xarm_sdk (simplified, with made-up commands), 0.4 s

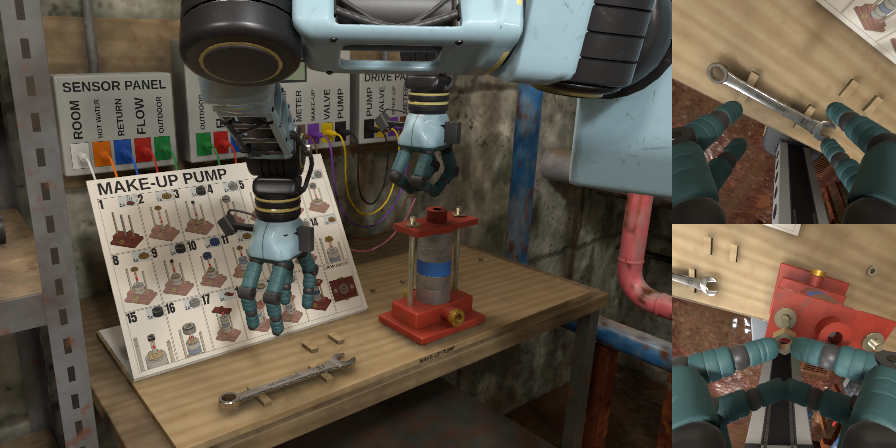R 370 -5 242, 0 0 -100, 3 -100 0, 7, tips 19 -11 109, 19 12 108, -19 6 107, -19 -6 108. L 438 238 122, 1 -1 -100, 29 -96 1, 68, tips 18 43 131, 19 -42 131, -19 -42 131, -19 42 131. Base. Camera -110 757 464, 63 -73 -28, -76 -65 0
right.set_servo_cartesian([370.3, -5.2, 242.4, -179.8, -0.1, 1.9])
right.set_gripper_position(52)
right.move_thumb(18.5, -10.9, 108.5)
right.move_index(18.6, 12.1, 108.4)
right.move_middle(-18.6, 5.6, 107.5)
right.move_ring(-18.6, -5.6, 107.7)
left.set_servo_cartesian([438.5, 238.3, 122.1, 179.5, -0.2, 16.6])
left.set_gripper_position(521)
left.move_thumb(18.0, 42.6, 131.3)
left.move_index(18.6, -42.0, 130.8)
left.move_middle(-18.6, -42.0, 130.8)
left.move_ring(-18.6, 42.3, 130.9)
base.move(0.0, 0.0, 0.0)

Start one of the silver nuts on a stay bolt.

right.set_servo_cartesian([369.8, -5.5, 225.0, -179.7, -0.1, 1.9])
right.set_gripper_position(0)
right.move_thumb(18.5, -7.1, 106.1)
right.move_index(18.6, 5.2, 103.5)
right.move_middle(-18.6, -0.1, 103.6)
right.move_ring(-18.6, 0.2, 103.8)
left.set_servo_cartesian([438.5, 238.7, 122.0, 179.6, -0.2, 16.6])
left.set_gripper_position(518)
left.move_thumb(18.1, 42.3, 130.9)
left.move_index(18.6, -42.4, 130.8)
base.move(-0.1, 0.0, 0.0)
